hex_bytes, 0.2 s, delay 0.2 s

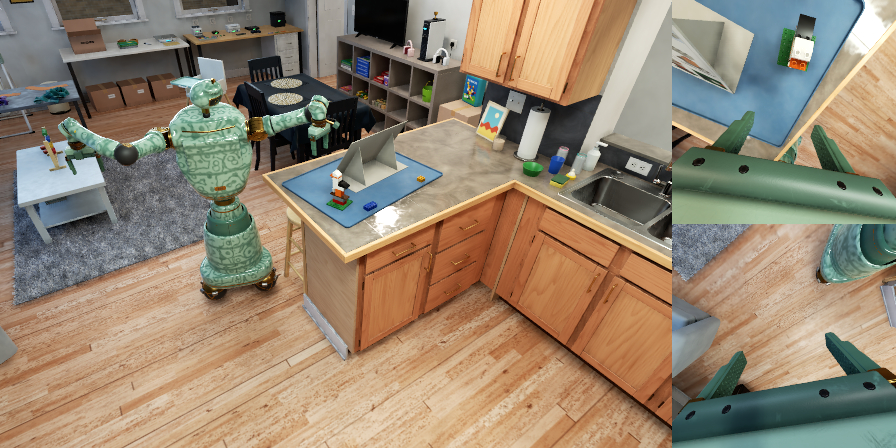R -1160 917 1629, 0 100 0, 97 0 25, 110. L -71 835 1694, 1 100 0, -57 1 -82, 79. Base. Camera 1098, 0 60 80, 100 0 0

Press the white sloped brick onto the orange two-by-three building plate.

8008008008008008000007EA7FE7F280080080046F800800800
